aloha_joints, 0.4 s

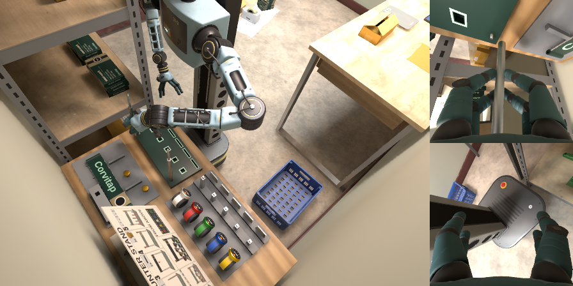R joints -23 52 -62 88 123 -8 5, 63 -168 591, 6 61 -79, 63 -64 -45, 112, tips 19 -66 131, 19 66 131, -19 66 131, -19 -66 131. L joints 30 82 -43 124 103 -45 -128, 430 192 977, 28 -64 -71, 92 40 0, 8, tips 18 10 130, 19 -14 130, -19 -6 128, -19 4 128. Torso joints 726. Base. Camera 589 856 1880, -36 -39 -85, -82 57 9
[0.531, 1.427, -0.753, 2.168, 1.794, -0.792, -2.240, 0.07, 0.018, 0.010, 0.130, 0.019, -0.014, 0.130, -0.019, -0.006, 0.128, -0.019, 0.004, 0.128, -0.393, 0.914, -1.090, 1.544, 2.152, -0.141, 0.079, 1.00, 0.019, -0.066, 0.131, 0.019, 0.066, 0.131, -0.019, 0.066, 0.131, -0.019, -0.066, 0.131, 0.726, 0.000, 0.000, 0.000]

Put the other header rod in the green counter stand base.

[0.511, 1.397, -0.762, 2.155, 1.853, -0.839, -2.390, 0.00, 0.018, -0.005, 0.123, 0.019, 0.011, 0.117, -0.019, 0.011, 0.118, -0.019, -0.013, 0.118, -0.393, 0.914, -1.091, 1.544, 2.151, -0.139, 0.080, 1.00, 0.019, -0.066, 0.131, 0.019, 0.066, 0.131, -0.019, 0.066, 0.131, -0.019, -0.066, 0.131, 0.726, 0.000, 0.000, 0.000]
